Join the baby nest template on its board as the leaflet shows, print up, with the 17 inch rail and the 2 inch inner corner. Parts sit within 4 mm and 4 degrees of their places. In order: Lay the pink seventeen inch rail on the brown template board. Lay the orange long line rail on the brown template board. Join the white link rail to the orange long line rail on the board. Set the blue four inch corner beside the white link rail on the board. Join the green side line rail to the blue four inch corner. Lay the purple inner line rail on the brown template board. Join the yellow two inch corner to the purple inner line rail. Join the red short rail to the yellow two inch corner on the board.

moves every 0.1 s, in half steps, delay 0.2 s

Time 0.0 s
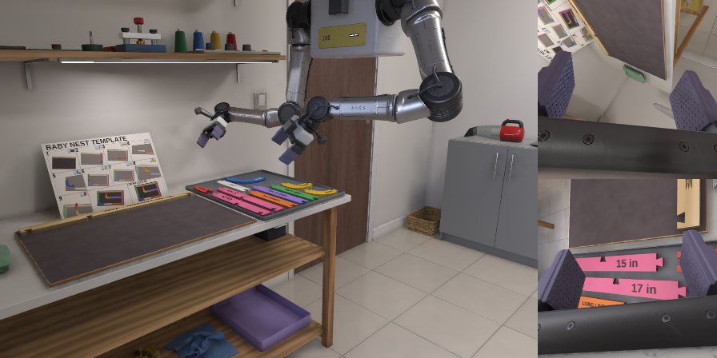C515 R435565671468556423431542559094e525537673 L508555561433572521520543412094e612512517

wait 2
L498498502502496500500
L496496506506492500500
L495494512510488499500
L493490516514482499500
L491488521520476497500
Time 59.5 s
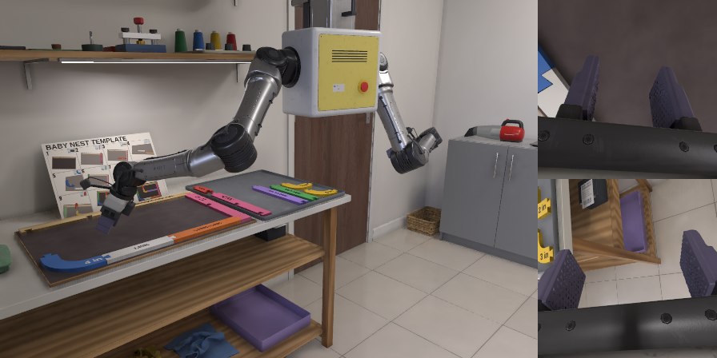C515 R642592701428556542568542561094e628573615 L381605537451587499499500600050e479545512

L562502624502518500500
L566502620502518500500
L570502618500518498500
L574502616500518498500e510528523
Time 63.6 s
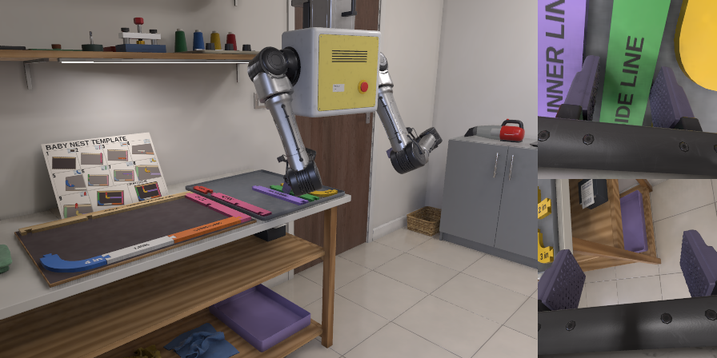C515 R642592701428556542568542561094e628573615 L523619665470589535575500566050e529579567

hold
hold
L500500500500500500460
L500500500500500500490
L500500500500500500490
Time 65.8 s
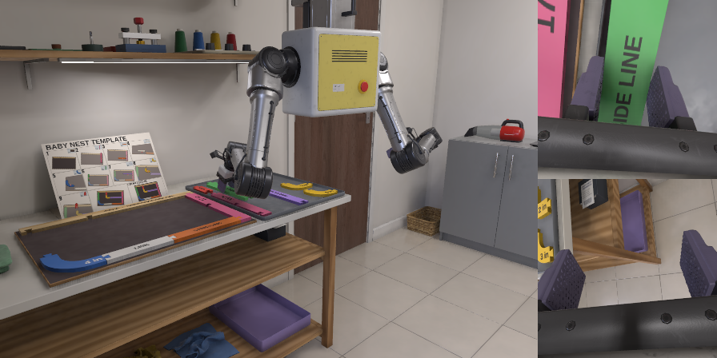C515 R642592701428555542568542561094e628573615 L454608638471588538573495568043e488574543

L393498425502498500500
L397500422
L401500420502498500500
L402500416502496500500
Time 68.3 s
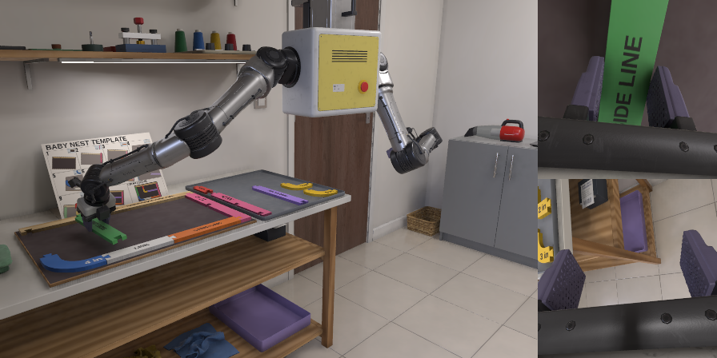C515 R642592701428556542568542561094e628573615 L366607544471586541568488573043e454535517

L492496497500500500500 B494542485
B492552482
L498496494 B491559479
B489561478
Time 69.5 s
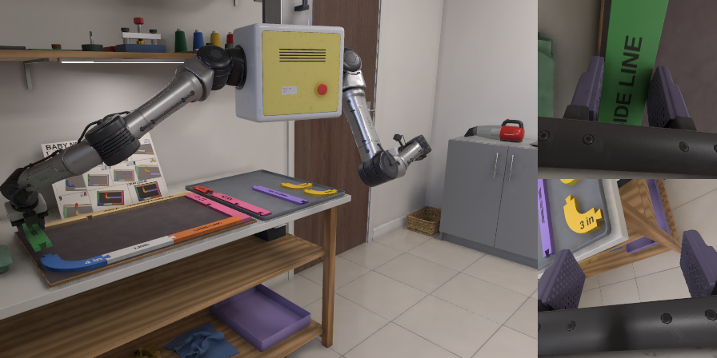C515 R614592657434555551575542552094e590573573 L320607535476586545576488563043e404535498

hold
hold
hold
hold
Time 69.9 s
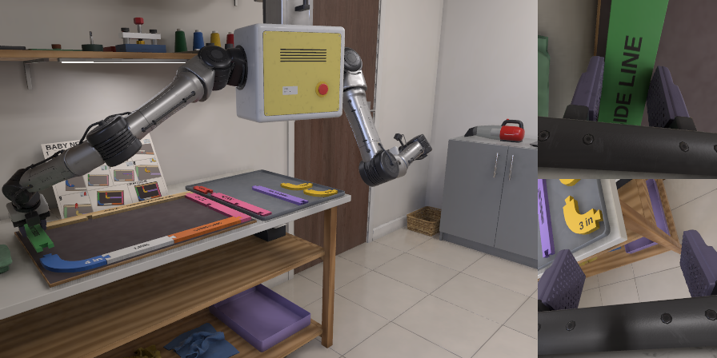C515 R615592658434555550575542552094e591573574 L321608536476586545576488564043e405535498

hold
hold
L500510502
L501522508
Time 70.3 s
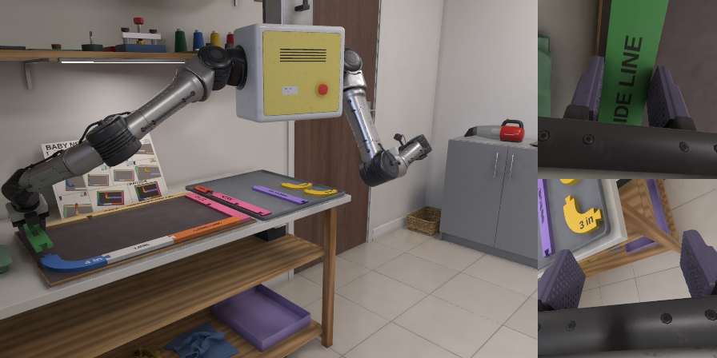C515 R615592657434555550575542552094e590573573 L321608536476586545576488564043e405535498

L501524508
L500518502
L500512498502500502500
L500508498
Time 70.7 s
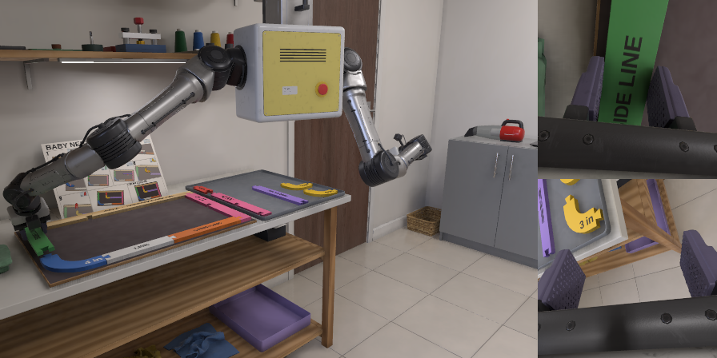C515 R615592657434556550575542552094e590573573 L321611537476586545576488564043e404537500

L502506502
L506504504500498500500
L508504501
L510504495
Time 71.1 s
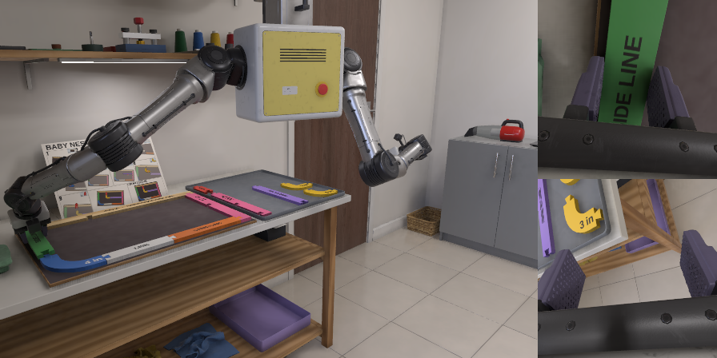C515 R615592657434556550575542552094e590573573 L321613537476586545576488563043e405538501

L508504493498500502500
L506506494496500504500
L504506496494500502500
L502506498494500500500
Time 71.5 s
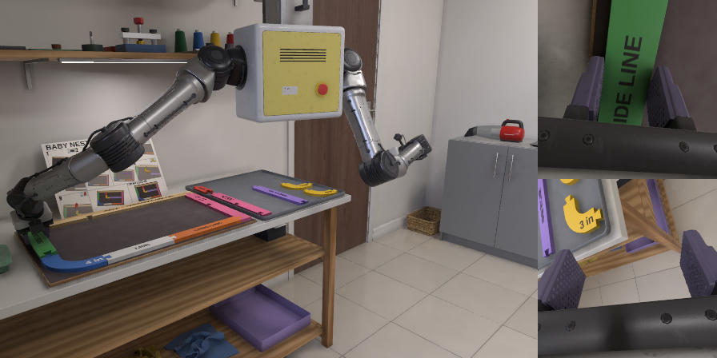C515 R615592657434555550575542552094e590573573 L323614536475586545576489564043e406539499

hold
hold
L498504498498498500500
L494504496498496502500
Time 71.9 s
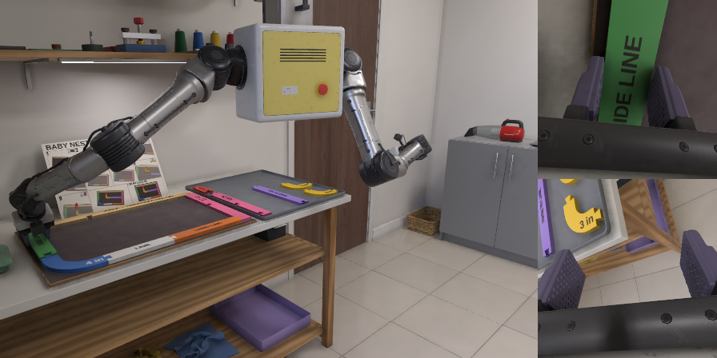C515 R615592657434555550575542552094e590573573 L323615536474587542576492564043e407538499

L492504501
L492504505
L492506505494498502500
L494508502492498505500
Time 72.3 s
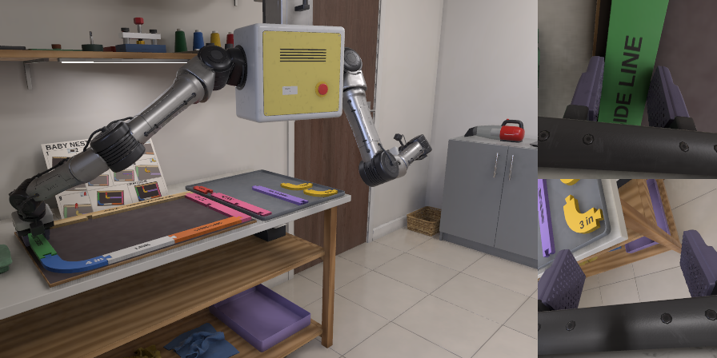C515 R615592657434556550575542552094e590573573 L323615536473587542576492565043e406538499

L498510502492498507500
L498510502492500507500
L500506500
L500502500
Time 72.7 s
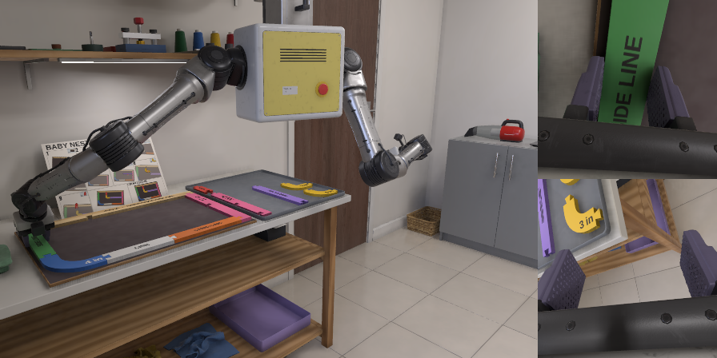C515 R615592657434556550575542552094e590573573 L322617536471588537576498565043e405538500

hold
hold
L500502500500500500510
L500502500500500500507
hold
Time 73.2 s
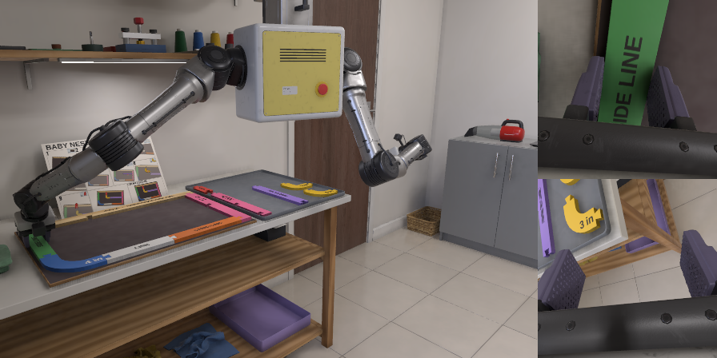C515 R615592657434555550575542552094e590573573 L322617536469588536576500565043e406538499

hold
L500488500
L500466500
L511450515
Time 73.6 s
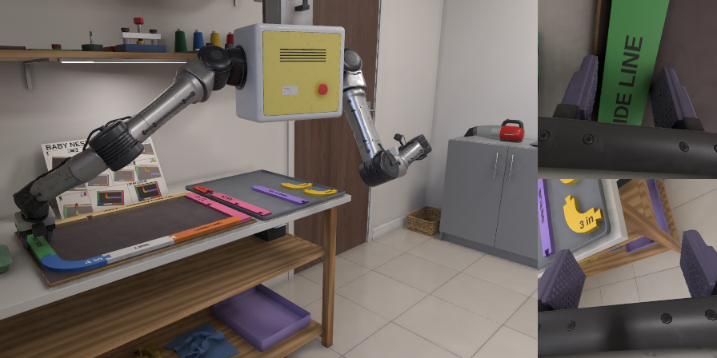C515 R615592657434555550575542552094e590573573 L322617536469588536576500565053e406538500

L527444540500502500500
L549456571e518478473
L568476594500502500500e521502485
L581494605500502500500e520516495
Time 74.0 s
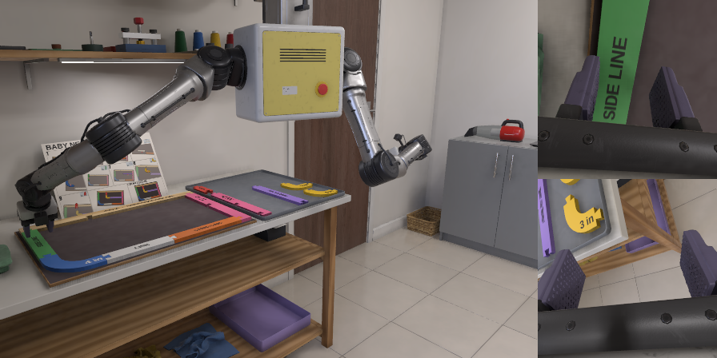C515 R614592657434555550575542552094e590573573 L325608540469588536576500565050e406531494

L587500609e516524503
L589500605502502500500e519536509
L591500602e521544515
L594502598500504498500e523550521
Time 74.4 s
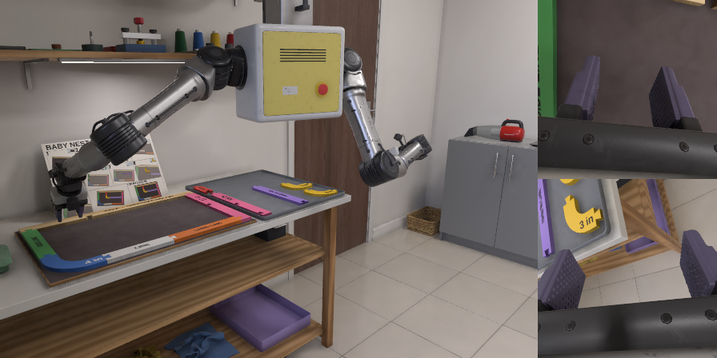C515 R615592657434556550575542552094e590573573 L343605563469588536577501564050e412536493

L598500594e524554527
L600500592
L604502588500502500500
L608502583500504500500
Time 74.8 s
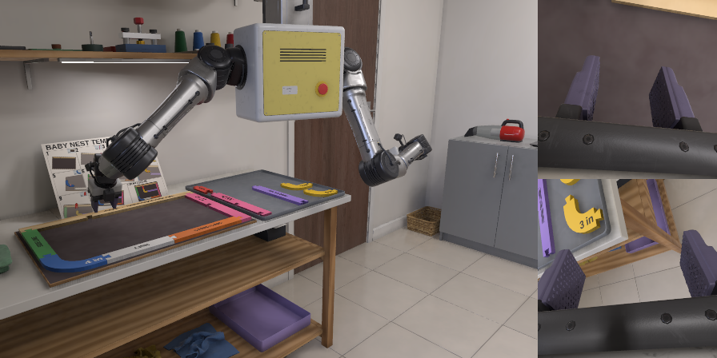C515 R615592657434556550575542552094e590573573 L361605581470588536578501563050e416544497

L609500581
L611500577502504498500
L615500573
L617502567
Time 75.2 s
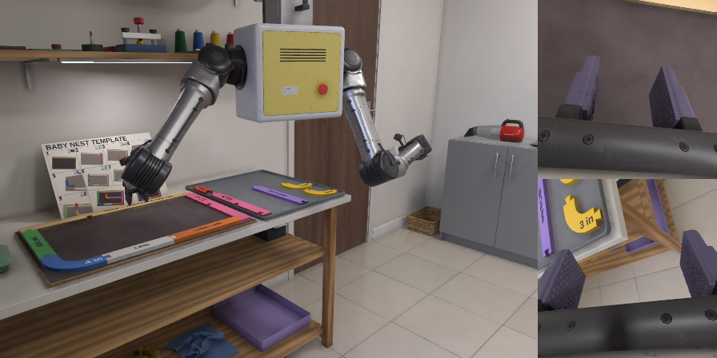C515 R615592657434556550575542552094e590573573 L384605599471588536579501561050e423557505

L620500564500502500500
L622500560500504500500
L624500556
L624502552
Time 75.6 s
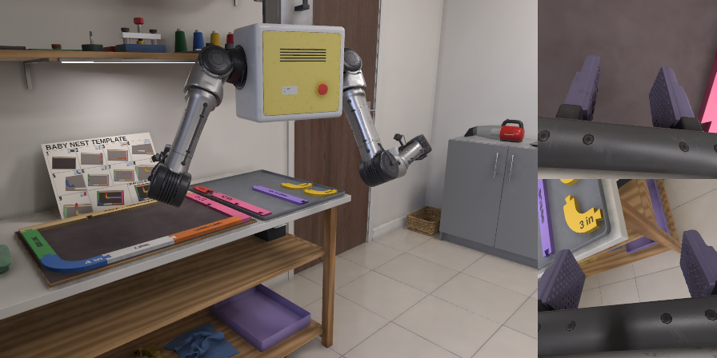C515 R615592657434556550575542552094e590573573 L408605614472588537580500560050e434570516

L627502548500502498500
L629502544500504498500
L629500540500504500500e579518543
L631500536e579512539
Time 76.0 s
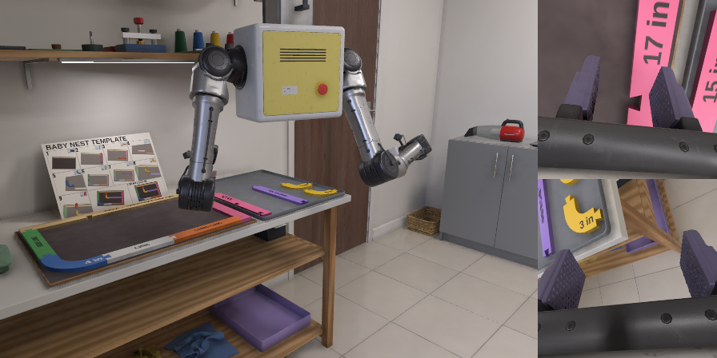C515 R615592657434556550575542552094e590573573 L438605626473588538581500558050e456580529

L632500532500502500500
L628504526
L620510520500504498500
L601516516
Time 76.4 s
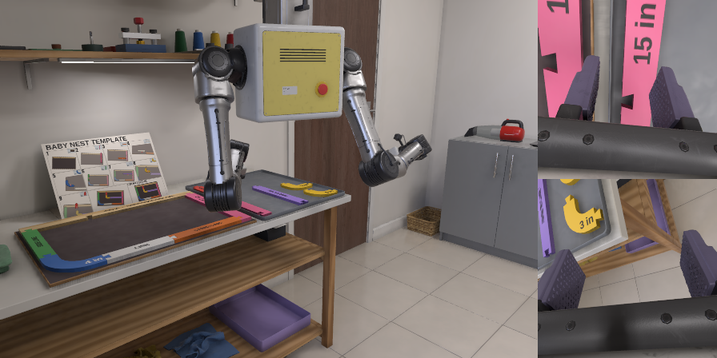C515 R614592657434556550575542552094e590573573 L463605632473588538582500557050e469581535

L577520511
L549518507
L522510503e504500504
hold
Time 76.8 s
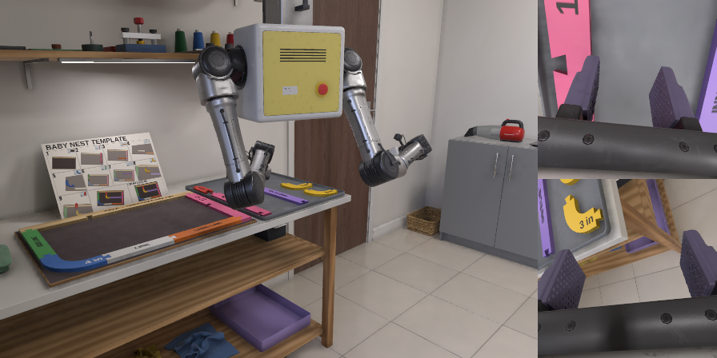C515 R615592657434556550575542552094e590573573 L484608636474588539583500556050e483580538

hold
hold
B501496502
B504485508
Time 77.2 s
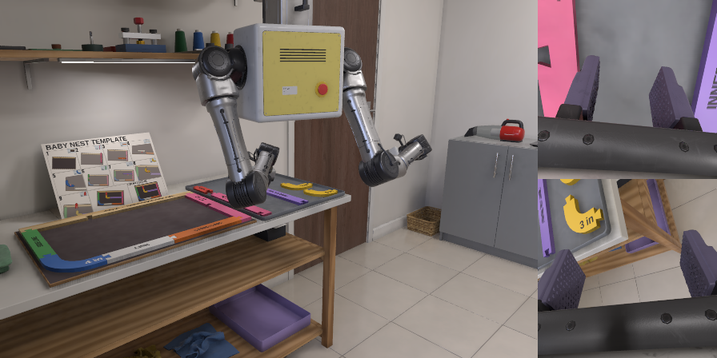C515 R614592657434555550575542552094e590573573 L487609636474588539583500556050e483580539

B508470515
L507500508 B511456522
L508500507500500500500 B513447526
B513445528
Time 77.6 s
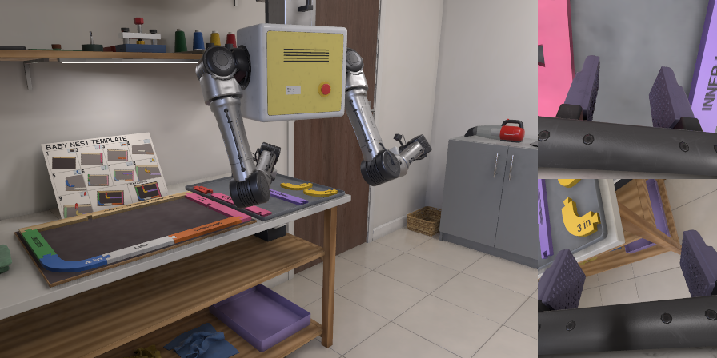C515 R618592665432555548573542554094e599573584 L491609640473588538581500558050e493580545

B510448526
B507457521
B505471515
B502487507
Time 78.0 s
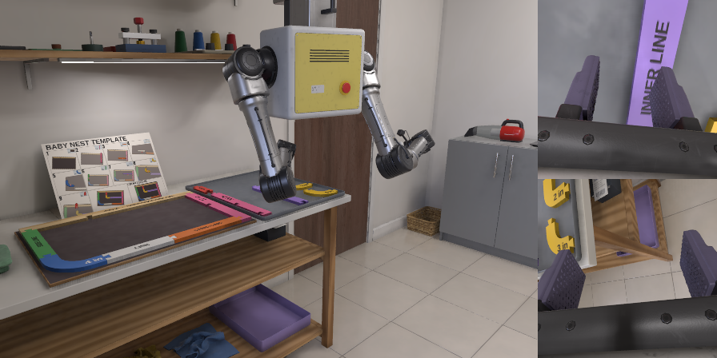C515 R628592686429555544569542559094e613573600 L504609652470588536577500564050e509580555

hold
hold
hold
hold
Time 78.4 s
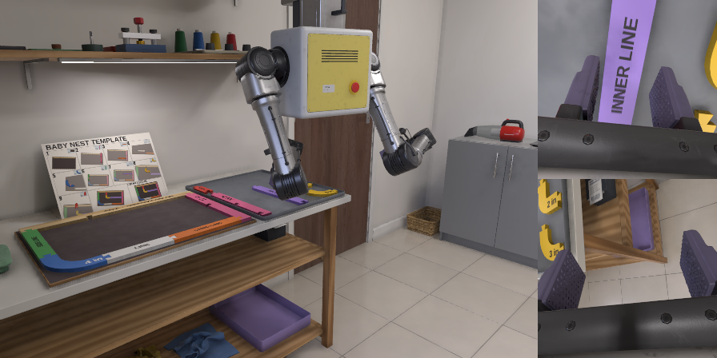C515 R632592694428556541567542561094e619573607 L508609656469588535575500566050e517580559

hold
hold
hold
hold
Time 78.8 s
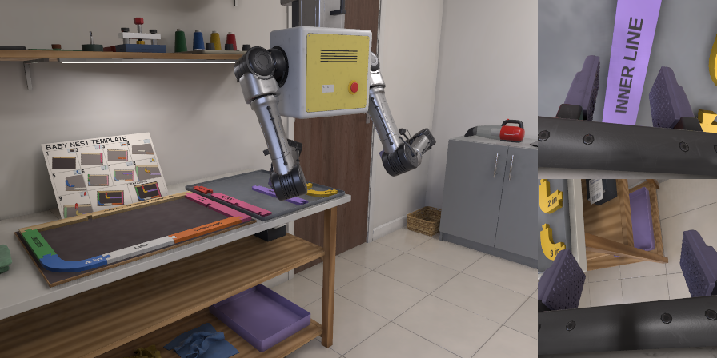C515 R632592693428556542567542561094e618573607 L508609656469588535575500566050e516580559

hold
L499514508
L497530514
L495536514
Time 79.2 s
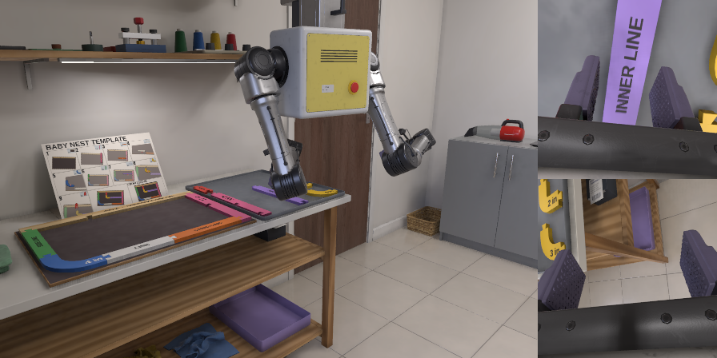C515 R632592693428556542567542561094e618573607 L508610656469588535575500566050e516580559

L495532510
L496526502
L500520500
L500512500
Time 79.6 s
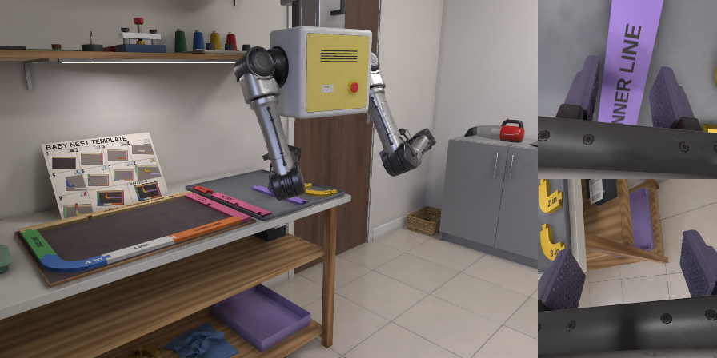C515 R632592693428556542567542561094e618573607 L507617659469588535575500566050e515581561

L500504500
hold
hold
L500500500500500500460
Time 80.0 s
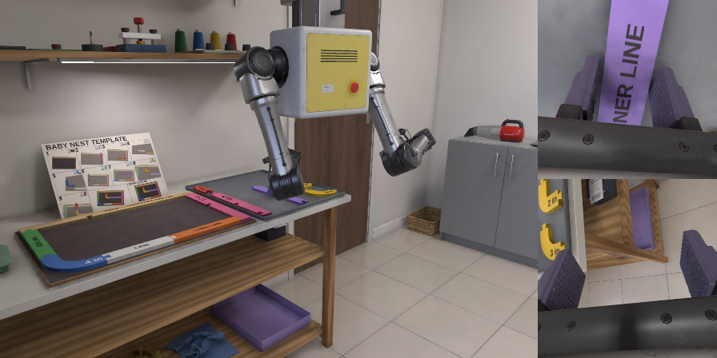C515 R632592693428555542567542561094e618573607 L507619659469588535575500566050e514581561

L500500500500500500460
L500500500500500500460
hold
L500500500500500500460
L500500500500500500490
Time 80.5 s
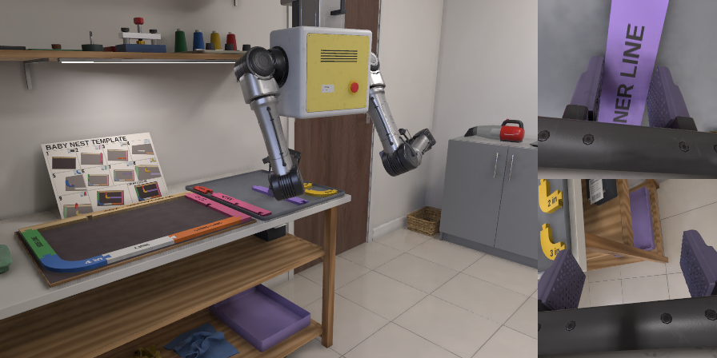C515 R632592693428555542567542561094e618573607 L507619659469588535575500566044e514581561

L500488500500500500490
L500470500500500500490
L484454507500504500500
L457450517500512500500
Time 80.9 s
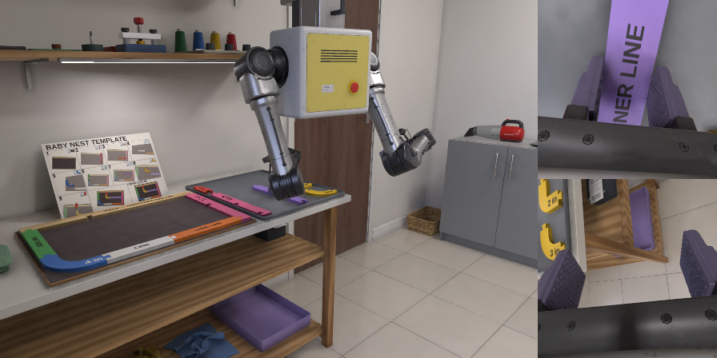C515 R632592693428555542567542561094e618573607 L507617659469588535575500566043e515581561

L422460527502520498500e431520522
L396476533502526498500e403522526
L382488532502532498500e385516523
L379496526500534498500
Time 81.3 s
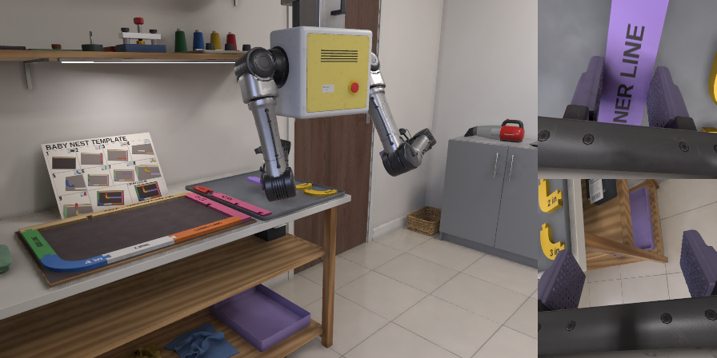C515 R632592693428555542567542561094e618573607 L493608664475589539583499555043e503584565

L379500518500536498500
L378500510502538498500
L378498498502540496500
L381498484500544496500
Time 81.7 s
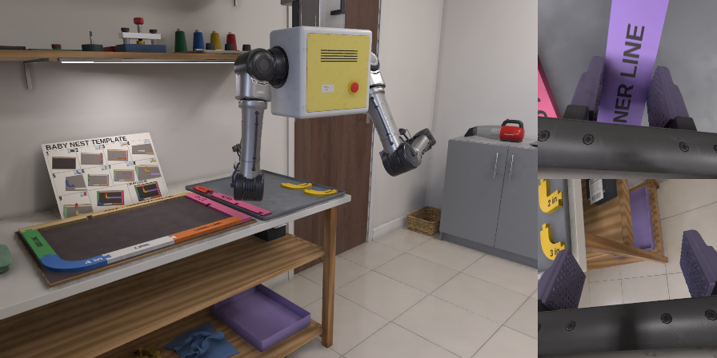C515 R632592693428555542567542561094e618573607 L470608668486589544594497534043e483585568

L386498467500546496500
L391500453500546496500
L400500434500548496500
L409500420500548496500
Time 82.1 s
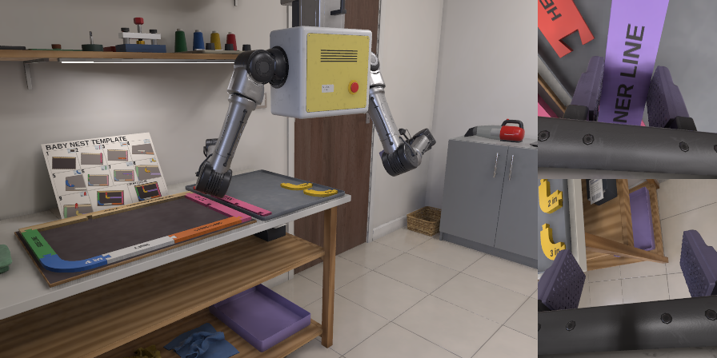C515 R632592693428555542567542561094e618573607 L445608664503589546600495502043e456578563

L422500405498548496500e429428428
L435500394498546496500e445428427
L449500387498542496500e457426425
L458500382498540496500e467424424
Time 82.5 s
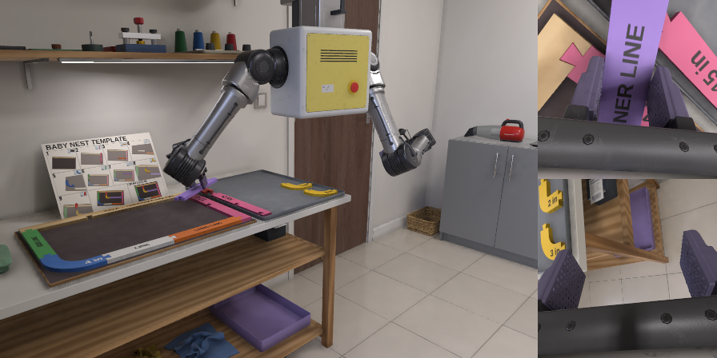C515 R632592693428555542567542561094e618573607 L427608646521589541594492468043e436563549

L468500378498538498500e475424427
L476502375498536498500e483424429
L484506377498534498500
L489512384496530498500
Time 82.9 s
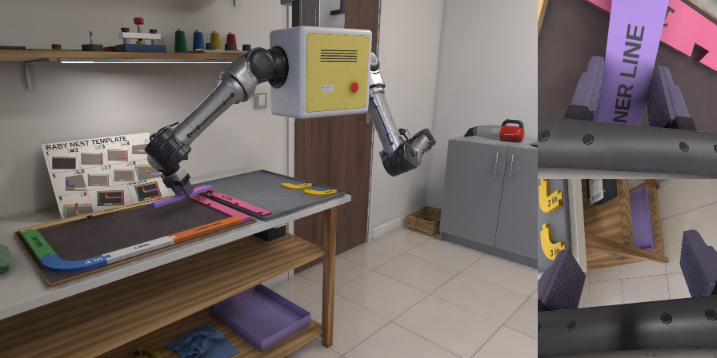C515 R632592693428555542567542561094e618573607 L418608621533589532581490442043e429547533

L494514404496524498500
L495516426498518500500
L497512452500512500500
hold
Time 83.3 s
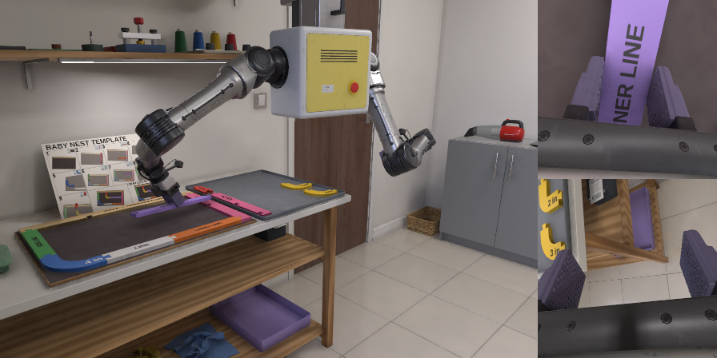C515 R632592693428555542567542561094e618573607 L416610596540589522567488427043e428532520

L500500496
hold
hold
L500508500
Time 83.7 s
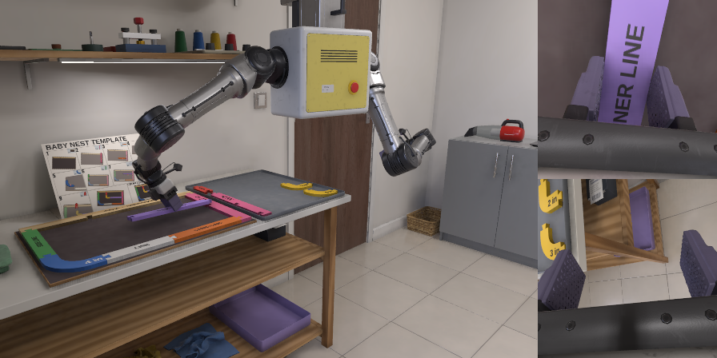C515 R632592693428555542567542561094e618573607 L416611594541589521565488425043e428531519

L498516502
L498516502
L498510502
L496506502
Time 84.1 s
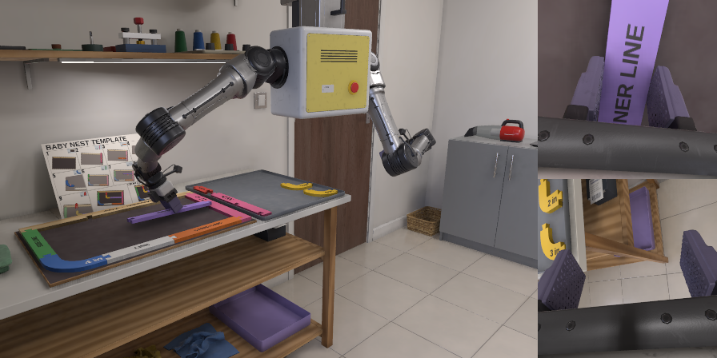C515 R632592693428556542567542561094e618573607 L415613594541589521565488425043e428532520

L494506506
L499504510498500502500
L503502510
L504506506504498506500
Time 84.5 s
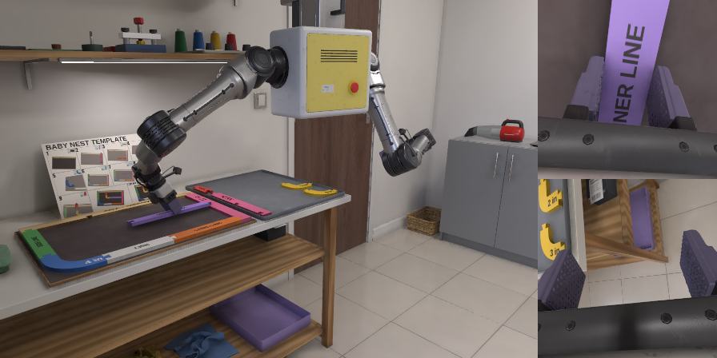C515 R632592693428556542567542561094e618573607 L415615595542588521565488425043e429534521

L502508502510498507500
L502510498513498509500
L502512498511500509500
L502510500508500505500
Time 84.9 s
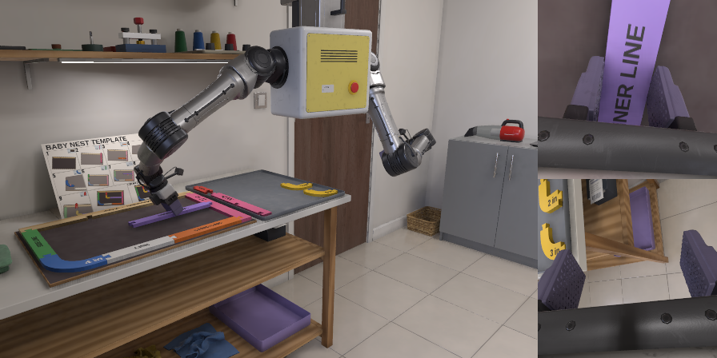C515 R632592693428556542567542561094e618573607 L416616595537589526565495424043e431535520

L502506500
L502504498
L500502496502500498500
hold
